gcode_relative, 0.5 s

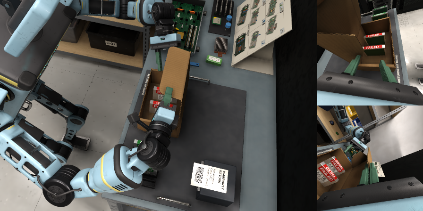R 599 -54 251, -3 100 -1, 19 1 98, 2. L 564 148 124, 31 -72 -62, -89 2 -46, 56. Base. Camera 639 -532 942, -7 52 -85, 97 23 6

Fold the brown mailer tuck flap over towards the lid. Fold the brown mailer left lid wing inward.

T1 G91 G1 X-0.2 Y-0.5 Z-17.1 A0.8 B-20.4 C0.0 S0.3
T2 G91 G1 X0.0 Y0.0 Z0.0 A0.0 B0.0 C0.0 S56.2
